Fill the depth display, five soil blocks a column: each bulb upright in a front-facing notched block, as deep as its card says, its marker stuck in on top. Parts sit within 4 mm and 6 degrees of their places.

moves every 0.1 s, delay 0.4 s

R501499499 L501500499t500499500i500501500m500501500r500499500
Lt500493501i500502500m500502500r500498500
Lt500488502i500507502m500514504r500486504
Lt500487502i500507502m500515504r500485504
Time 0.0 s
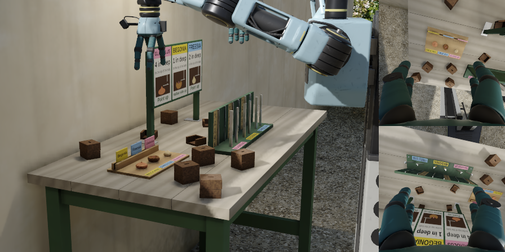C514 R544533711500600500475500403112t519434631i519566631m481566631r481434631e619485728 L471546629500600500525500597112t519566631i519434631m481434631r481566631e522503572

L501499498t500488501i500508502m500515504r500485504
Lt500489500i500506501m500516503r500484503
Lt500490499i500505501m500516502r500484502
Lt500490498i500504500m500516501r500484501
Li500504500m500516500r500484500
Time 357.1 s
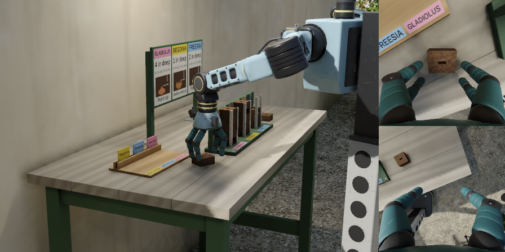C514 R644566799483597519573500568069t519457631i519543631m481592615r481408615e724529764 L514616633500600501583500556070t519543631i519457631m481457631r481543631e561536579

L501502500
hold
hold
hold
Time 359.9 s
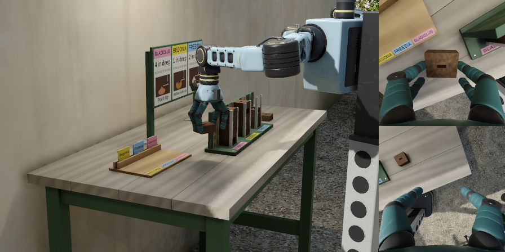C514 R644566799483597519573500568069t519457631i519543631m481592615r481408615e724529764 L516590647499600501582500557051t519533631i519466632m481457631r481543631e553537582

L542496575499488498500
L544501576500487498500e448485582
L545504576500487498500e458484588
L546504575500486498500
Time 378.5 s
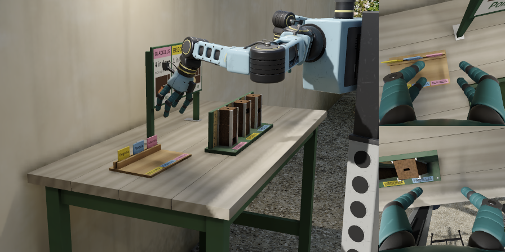C514 R589572759492599508553497585070t519457631i519543631m481592615r481408615e655531792 L483588657462589526560502580063t518540631i519461631m481460631r481540631e551540583

R566497547502509503500 L482516486504496505500
R566502546502509503500 L491511492
R564504545503509503500 L497510497
R557505540503508503500 L500508499500499501500
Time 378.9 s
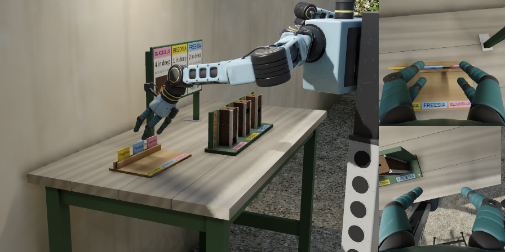C514 R610564774488598513562498579070t519457631i519543631m481592615r481408615e684530791 L466602646450581530551500586064t518540631i519460631m481460631r481540631e553542582

R549505534502507503500 L501506500
R536503525502505502500 L500503499
R524502516e517503480 L500502500
R512501509
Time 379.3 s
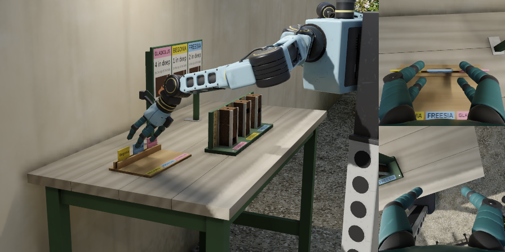C514 R635565791484597517570500571070t519457631i519543631m481592615r481408615e717530773 L463607643447579531549500587064t518540631i519460631m481460631r481540631e552543583

R505500504500501500500
R502500501
hold
hold
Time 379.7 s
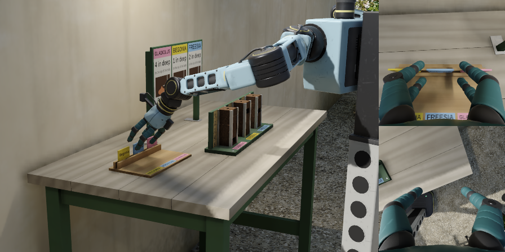C514 R644566798482597519573500568070t519457631i519543631m481592615r481408615e724530764 L463608643446579530549500587064t518540631i519460631m481460631r481540631e551543583

L503503497
L504506495
L505509495500499500500
L503510496
L502510498
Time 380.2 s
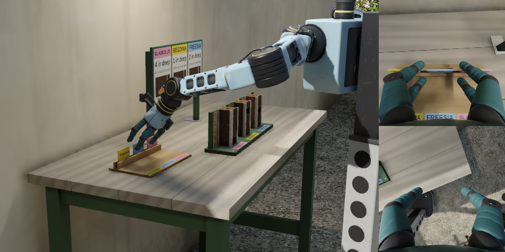C514 R645566799483597519574500567070t519457631i519543631m481592615r481408615e724531763 L463608644446579530549500587064t518540631i519460631m481460631r481540631e551543583

L501509499
L501506500
L500503500
L500502500
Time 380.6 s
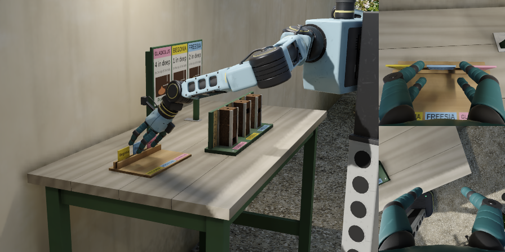C514 R645566799483597519574500567070t519457631i519543631m481592615r481408615e724531763 L464611642446579530548500588064t518540631i519460631m481460631r481540631e552543583

hold
hold
hold
Lt500494500i500506500
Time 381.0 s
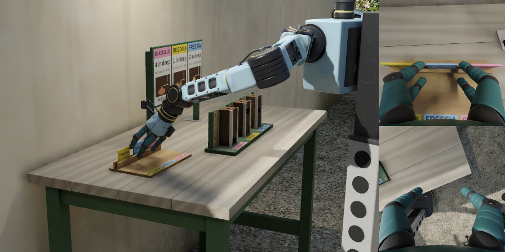C514 R645566799483597519574500568070t519457631i519543631m481592615r481408615e724531763 L464613642446579530548500588064t518540631i519460631m481460631r481540631e551543583

hold
Li500505500
Li500503500
Lt501497500i500505500
Lt501496500i500507500
